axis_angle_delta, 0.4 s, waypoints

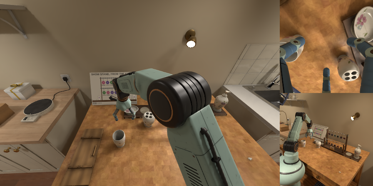R 510 290 150, 5 2 -100, 56 -83 1, 100, tips 0 -59 147, 49 28 147, -51 29 147. Base. Camera 54 207 684, 79 -3 -61, -4 -100 0

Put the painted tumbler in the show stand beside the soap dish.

position: -9.4 2.9 1.4; rotation: -0.10 0.92 0.38 0.5; gripper: 9.5; thumb: 0.0 0.1 0.0; index: -0.3 -0.2 0.0; middle: 0.2 -0.2 0.0
base: 0.0 0.0 0.0
